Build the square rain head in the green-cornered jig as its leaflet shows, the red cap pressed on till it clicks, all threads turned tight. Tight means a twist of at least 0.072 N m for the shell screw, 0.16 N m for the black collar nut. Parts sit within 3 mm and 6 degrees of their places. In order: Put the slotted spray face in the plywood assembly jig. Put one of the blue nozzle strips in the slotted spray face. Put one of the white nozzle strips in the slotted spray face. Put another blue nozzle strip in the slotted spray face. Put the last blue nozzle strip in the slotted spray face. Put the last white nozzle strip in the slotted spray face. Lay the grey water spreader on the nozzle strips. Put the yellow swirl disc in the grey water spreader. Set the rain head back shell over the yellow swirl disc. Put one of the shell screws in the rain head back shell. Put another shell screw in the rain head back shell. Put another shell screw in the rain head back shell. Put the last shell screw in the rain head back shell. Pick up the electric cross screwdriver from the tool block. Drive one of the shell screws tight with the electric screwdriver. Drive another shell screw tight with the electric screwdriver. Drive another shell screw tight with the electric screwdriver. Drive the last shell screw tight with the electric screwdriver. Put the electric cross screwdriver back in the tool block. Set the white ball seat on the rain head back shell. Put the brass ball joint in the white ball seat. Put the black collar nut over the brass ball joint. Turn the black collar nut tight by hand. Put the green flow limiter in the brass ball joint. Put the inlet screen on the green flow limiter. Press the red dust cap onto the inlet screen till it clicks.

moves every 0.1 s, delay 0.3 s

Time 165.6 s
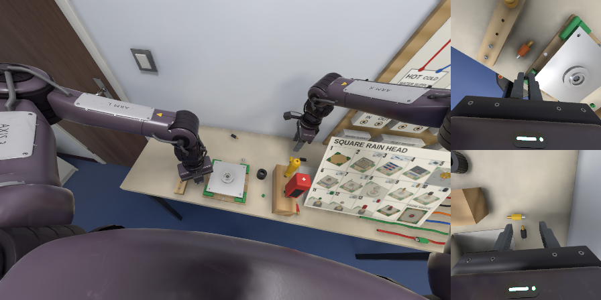C554 R578636357500600500521500598050e596536290 L476640313500600500594500534008e409540312

L505512496
L500511498
L499507499
hold
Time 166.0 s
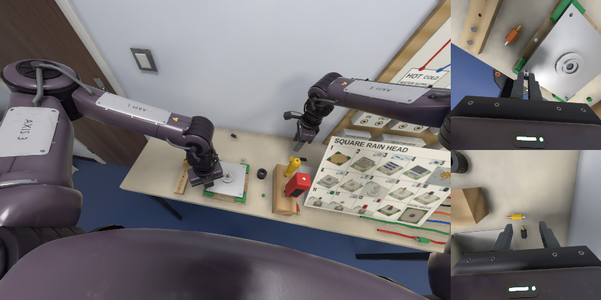C554 R578636357500600500521500598050e596536289 L482643310500600500594500534008e416542315

hold
hold
L500500499500500499500
L500501499499500499500
L500502499
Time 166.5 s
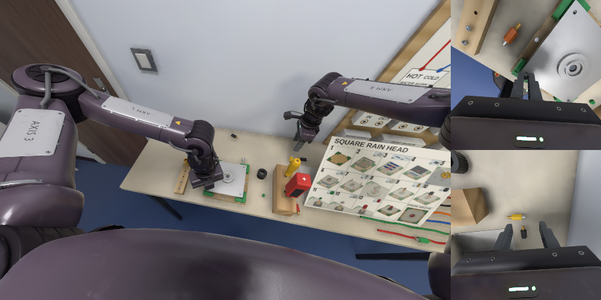C554 R578636357500600500521500598050e596536290 L482645310500600500594500534008e416544315

L500502499
L500502499
L500502499
L500502499
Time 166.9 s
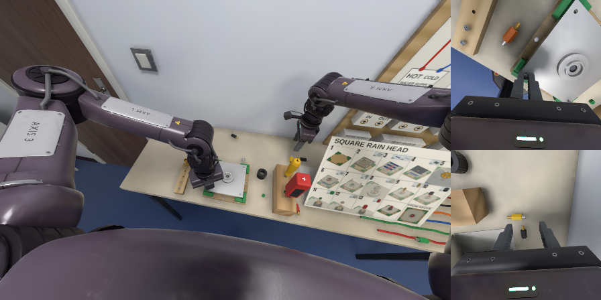C554 R578636357500600500521500598050e596536289 L482646310501600499594500534008e416544315

L500503499
L499503499
L499502499
L500501499
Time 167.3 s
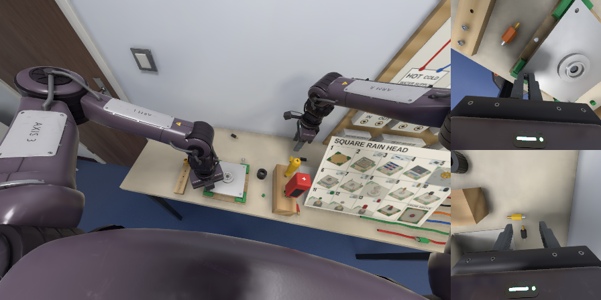C554 R578636357500600500521500598050e596536290 L482647310501600499594500534008e416545315

hold
hold
hold
L500500499500500499510
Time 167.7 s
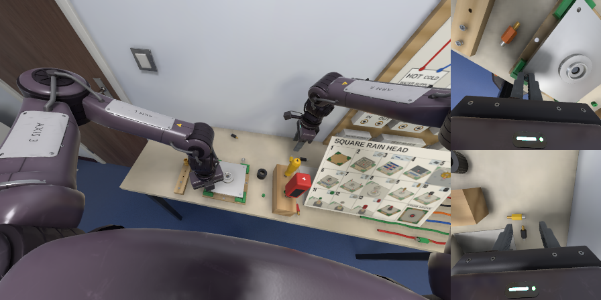C554 R578636357500600500521500598050e596536289 L482648310501600499594500534008e416545316

hold
hold
hold
hold
L499499499
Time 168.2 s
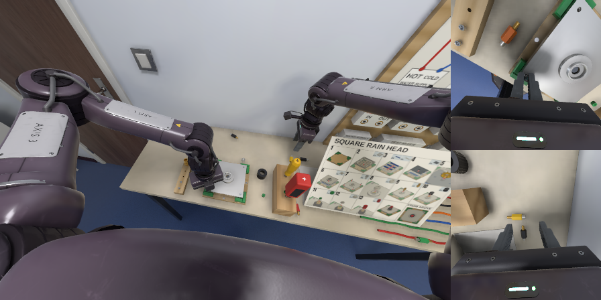C554 R578636357500600500521500598050e596536290 L482648310502600499594499534008e416546315

L496494499
L492484499
L480481500
L463487501500500501500
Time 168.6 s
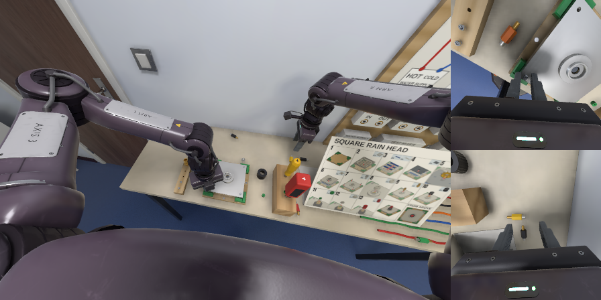C554 R578636357500600500521500598050e596536289 L482647310502600499594499534018e415545315

L452493501e456493473
L449496501
L453498501501500500500
L460501501501500501500
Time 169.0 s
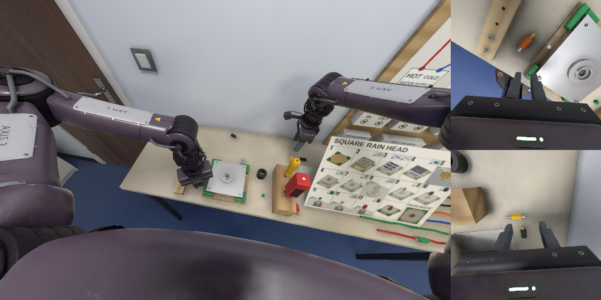C554 R578636357500600500521500598050e596536289 L468641310501600499594500534018e400541306

L472507500
L487515500
L497515500
hold
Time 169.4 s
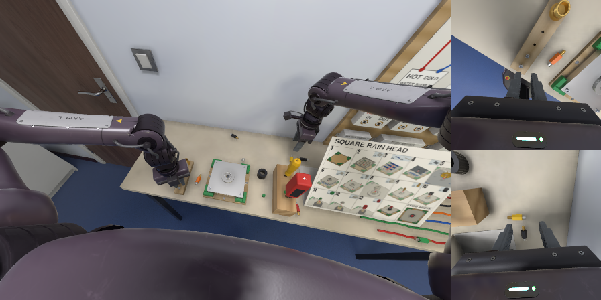C554 R579636357500600500521500598050e596537290 L451642311501600500594499534018e386543293

L501501499
hold
hold
L500505499
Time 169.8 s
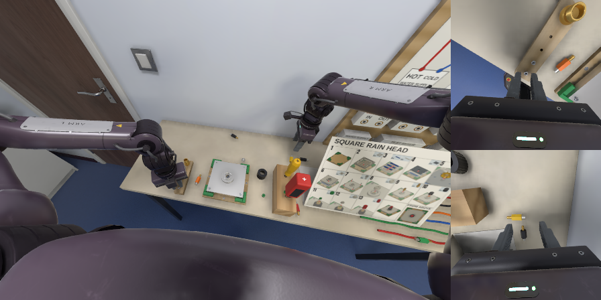C554 R578636357500600500521500598050e596537290 L450646311500600500594500534018e386545293

L501512499
L501512499
L500509499e501509502
L500505499501500500500
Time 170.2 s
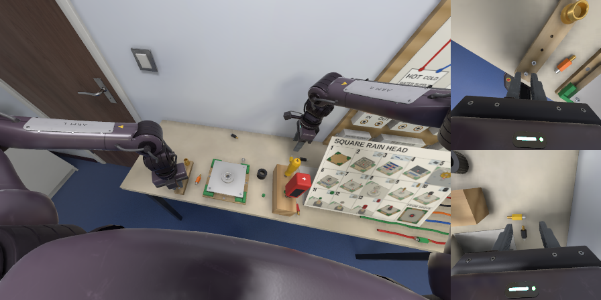C554 R579636357500600500521500598050e596537290 L450649311500600500594500534018e387546294

hold
hold
hold
L500499499500500500482
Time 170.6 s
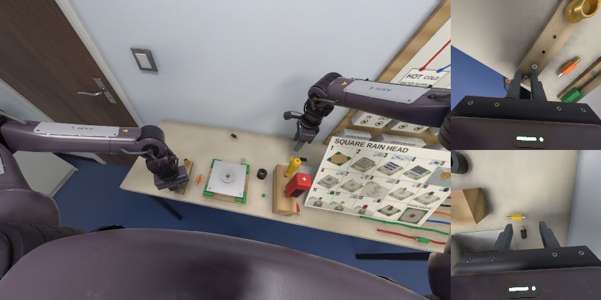C554 R578636357500600500521500598050e596536290 L450652311500600500594500534018e387548294

hold
hold
hold
hold
hold
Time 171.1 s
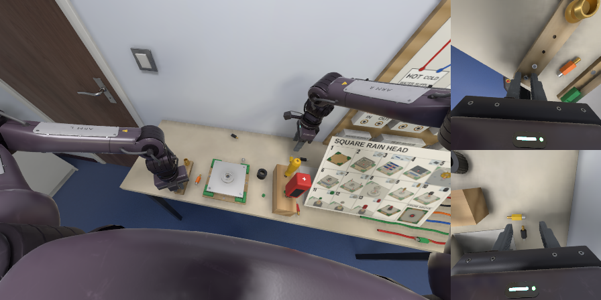C554 R578636357500600500521500598050e596536290 L450652311500600500594500534009e386548294

L500498499
L500489499
L503480501
L514480511
L527485521
